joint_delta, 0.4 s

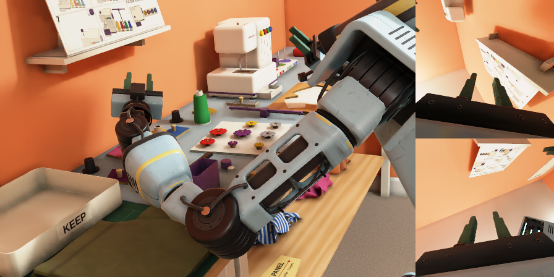R joints 44 51 -12 92 13 55 25, 545 -357 270, 41 59 70, -42 80 -43, 36. L joints 66 42 -28 93 -26 27 77, 646 218 272, 58 -73 36, 72 66 19, 36. Torso joints 376. Base. Camera -226 1056 551, 59 -73 -35, -79 -60 -10

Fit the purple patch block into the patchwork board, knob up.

R629498437396307624365500 L614486462326388735306500
